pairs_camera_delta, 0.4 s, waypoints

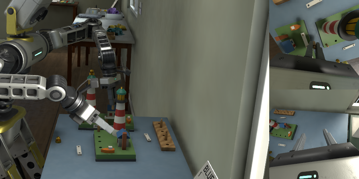R -94 113 1303, 63 56 53, 47 27 -84, 60. L -98 57 1871, 10 98 20, -44 22 -87, 11. Base. Camera 728, 6 -96 -28

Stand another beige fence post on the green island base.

R: position x=+0 y=+0 z=+0 rotation rx=+0.0 ry=-0.1 rz=+0.0 | L: position x=-74 y=+29 z=-62 rotation rx=-0.6 ry=+12.6 rz=+4.0 grip=-10 | base forward=+0 left=+0 turn_left=+0.0
